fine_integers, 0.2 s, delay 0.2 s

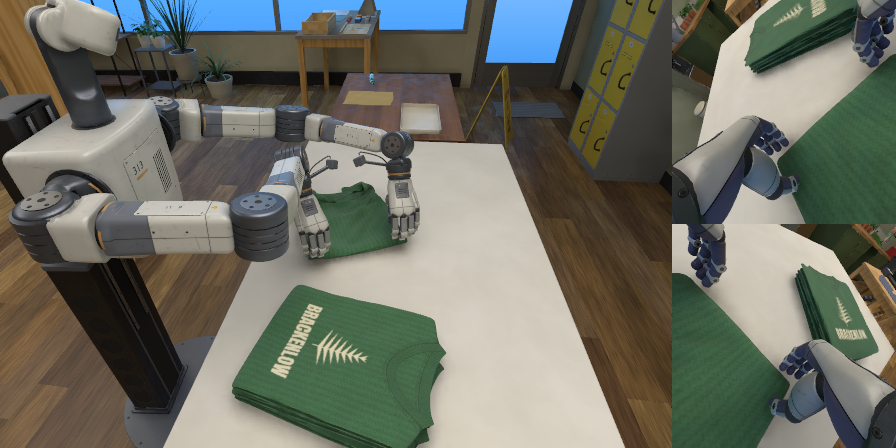R 465 66 52, -8 14 -99, 51 -84 -16, 43, tips 15 19 124, 21 76 125, 4 78 125, -12 77 122, -27 79 109. L 671 132 53, -3 16 -99, -16 97 16, 45, tips 15 -17 124, 21 -77 125, 4 -77 125, -12 -77 122, -27 -79 109. Base. Camera 577 -725 711, -6 80 -60, 100 5 -3
46497,6606,5228,-28724,-8000,660,4323,1509,1901,12412,2050,7648,12547,411,7799,12511,-1223,7733,12158,-2736,7930,10938,67122,13197,5255,2558,-31065,-2572,4458,1499,-1722,12420,2084,-7685,12540,380,-7676,12527,-1214,-7731,12195,-2745,-7931,10893,0,0,0

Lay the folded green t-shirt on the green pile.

46850,6041,4413,-28894,-6969,627,4439,1509,1700,12412,2150,7648,12547,410,7656,12511,-1226,7726,12154,-2738,7908,10940,67311,12661,4476,2542,-31006,-2678,4363,1512,-1661,12411,2089,-7567,12540,376,-7661,12531,-1217,-7704,12193,-2739,-7911,10894,-1,8,-5
